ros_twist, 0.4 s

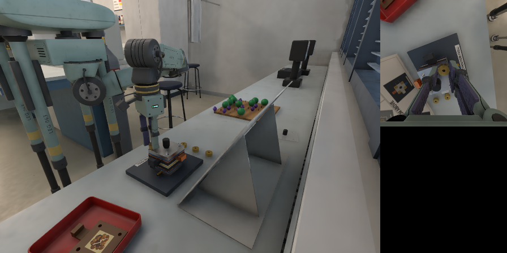R 578 -30 112, 0 0 -100, -94 35 0, 24. Base. Camera 953 -372 386, -52 75 -42, 82 57 -1

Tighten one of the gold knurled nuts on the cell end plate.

twist: {linear: {x: -0.001, y: 0.001, z: 0.000}, angular: {x: 0.00, y: 0.00, z: -1.91}}
gripper: {position: 0.016}
cmd_vel: {linear: {x: 0.000, y: 0.000}, angular: {z: 0.000}}
